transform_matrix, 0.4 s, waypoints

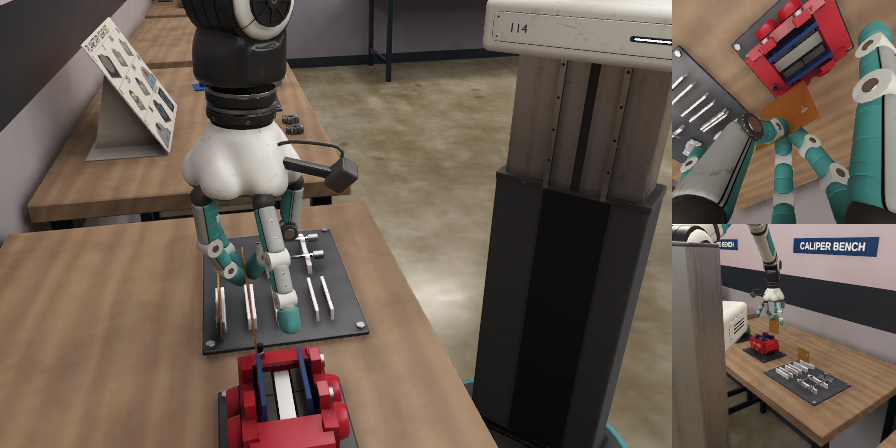R 717 -80 194, 4 -5 -100, 75 -66 6, 0, tips 0 -6 145, 96 -32 142, 6 6 147, -6 7 147, -91 -29 144. Base. Camera 1065 306 499, -70 -55 -45, -61 79 -1
matrix: 0.662 0.748 0.039 0.717 0.749 -0.660 -0.047 -0.080 -0.009 0.060 -0.998 0.194; gripper: 0.000; thumb: 0.000 -0.006 0.145; index: 0.096 -0.032 0.142; middle: 0.006 0.006 0.147; ring: -0.006 0.007 0.147; little: -0.091 -0.029 0.144
base: 0.000 0.000 0.000

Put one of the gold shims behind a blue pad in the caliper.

matrix: 0.665 0.745 0.053 0.750 0.747 -0.663 -0.054 -0.044 -0.005 0.076 -0.997 0.186; gripper: 0.008; thumb: 0.000 0.010 0.134; index: 0.096 -0.031 0.142; middle: -0.007 -0.009 0.134; ring: 0.008 -0.009 0.132; little: -0.089 -0.029 0.146
